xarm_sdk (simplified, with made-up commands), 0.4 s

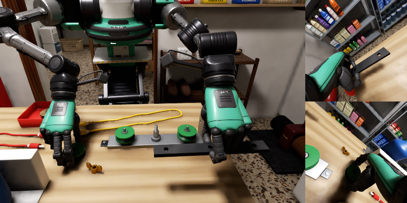R 610 -129 21, 1 0 -100, 100 -8 1, 72, tips 15 3 124, 24 90 125, 6 90 125, -10 40 66, -22 39 60. L 747 191 100, 0 0 -100, -100 9 0, 11, tips 17 -28 107, 18 -64 108, 7 -45 63, -10 -43 56, -22 -42 51. Base. Camera 1021 36 383, -87 11 -49, 13 99 0
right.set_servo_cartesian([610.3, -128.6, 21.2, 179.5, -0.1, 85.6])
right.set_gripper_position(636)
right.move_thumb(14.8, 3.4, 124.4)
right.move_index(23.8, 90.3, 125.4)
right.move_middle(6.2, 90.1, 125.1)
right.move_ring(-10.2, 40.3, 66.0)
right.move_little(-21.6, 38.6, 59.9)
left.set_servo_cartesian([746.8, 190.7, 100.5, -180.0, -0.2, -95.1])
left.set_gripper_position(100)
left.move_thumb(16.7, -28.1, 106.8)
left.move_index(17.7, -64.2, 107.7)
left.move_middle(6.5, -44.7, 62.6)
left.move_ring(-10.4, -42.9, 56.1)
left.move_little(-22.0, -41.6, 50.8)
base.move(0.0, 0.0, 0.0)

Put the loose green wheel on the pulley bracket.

right.set_servo_cartesian([609.4, -128.2, 15.4, 179.4, -0.2, 85.6])
right.set_gripper_position(641)
right.move_thumb(15.0, 2.8, 124.3)
right.move_index(23.7, 90.5, 125.4)
right.move_middle(6.1, 90.4, 125.2)
right.move_ring(-10.3, 40.3, 65.8)
right.move_little(-21.4, 38.6, 60.0)
left.set_servo_cartesian([746.6, 190.8, 100.8, -180.0, -0.2, -95.1])
left.set_gripper_position(0)
left.move_thumb(16.1, -33.5, 104.5)
left.move_index(19.4, -54.8, 102.6)
left.move_middle(6.5, -44.2, 62.8)
left.move_ring(-10.7, -42.4, 55.8)
left.move_little(-21.5, -41.2, 51.4)
base.move(-0.1, 0.0, 0.0)
